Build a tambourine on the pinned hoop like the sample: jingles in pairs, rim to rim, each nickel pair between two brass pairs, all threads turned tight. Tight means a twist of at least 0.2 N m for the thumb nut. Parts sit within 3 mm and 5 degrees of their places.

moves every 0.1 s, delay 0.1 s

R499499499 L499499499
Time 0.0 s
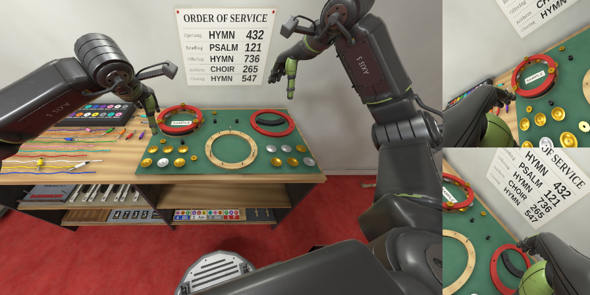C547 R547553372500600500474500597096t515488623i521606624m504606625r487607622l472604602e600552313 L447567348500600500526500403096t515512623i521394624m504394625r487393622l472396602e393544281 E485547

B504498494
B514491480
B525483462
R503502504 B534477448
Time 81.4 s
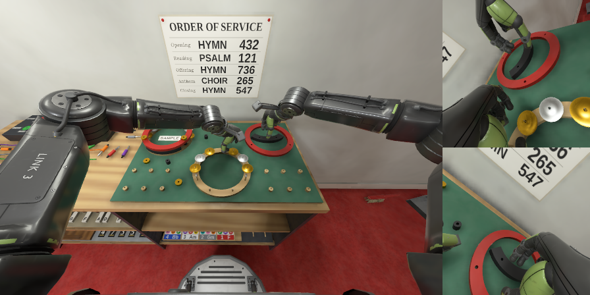C546 R547600375500600500501500600038t515517625i524569625m506571626r490541566l479539559e602538298 L510609362499600500435500424030t516484607i516421608m506457573r490459564l479462557e427539312 E500546

R454503517500502500500t500504499i499496499m500496499r500500498l500500498e460503525 L450492489499502500500r500501501e457495483
R454503517501502500500i500499500m500499500r500499500l500499500e457504523 L449496489499502499500r500501501l500499501e457498481
R456507516501502500500t500507499i500498500m500498499r500500499l500500499e456507520 L451499489500502500500e458501478
R459511515501502500500t500501500i500501500m500501500r500500501l500500501e456510517 L451499489500502500500e460503476
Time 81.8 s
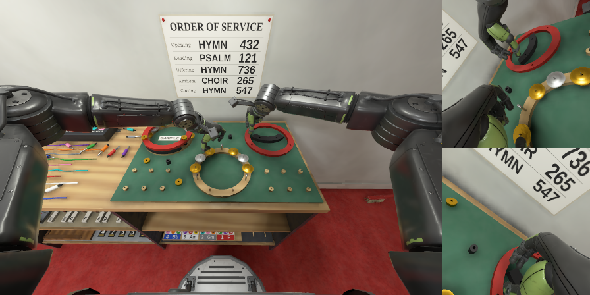C546 R531601382500600499504501600029t515522624i523566625m506566625r490540565l479539558e586539308 L493604358500600500434500425031t516484607i516421608m506456574r490459565l479462559e409535304 E500546

R467516512500502500500t500500501i500502500m500502500 L451499488e461504473
R474518509500502500500 L451499488499501500500e465504472
R483516506 L452500489499502500500
R489511504501501500500 L453500489500502500500
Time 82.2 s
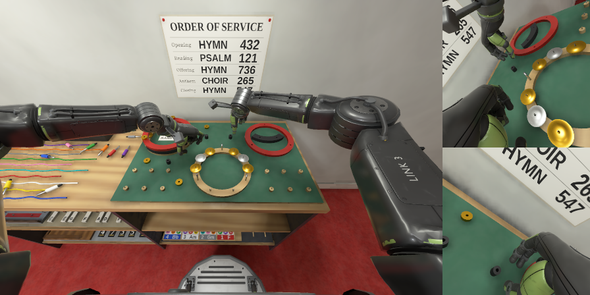C546 R514608389500600499507501600028t515525625i524568625m506568625r490540566l479539559e569544314 L468604353500600500432500427031t516484607i516421608m506456574r490460566l479461559e391536292 E500546

L457502490500502501500
R500500499 L464503491
L474503494
L483502496500501500500
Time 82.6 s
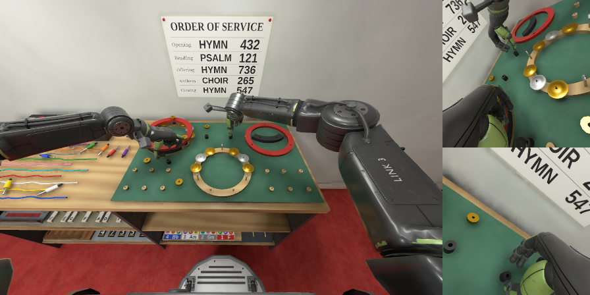C546 R511611390500600500508500600028t515525625i524568625m506568625r490540566l479539559e565546315 L449605350500600500430500429031t516484607i516421608m506456574r490460566l479461559e380541279 E500546

L492501498
hold
R501499499 L501498499
hold
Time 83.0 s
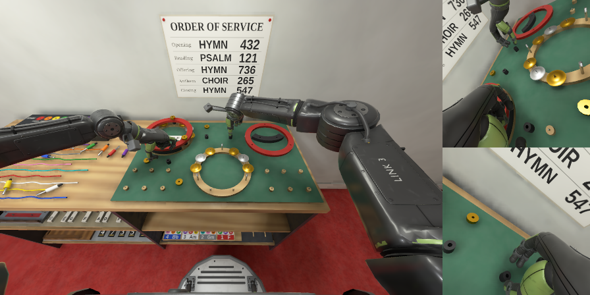C546 R511611390500600500508500600028t515525625i524568625m506568625r490540566l479539559e566546315 L444606349500600500429500429031t516484607i516421608m506456574r490460566l479461559e378542276 E500546

hold
L501499499
R501499499 L502499499
R502499499 L503499499
hold
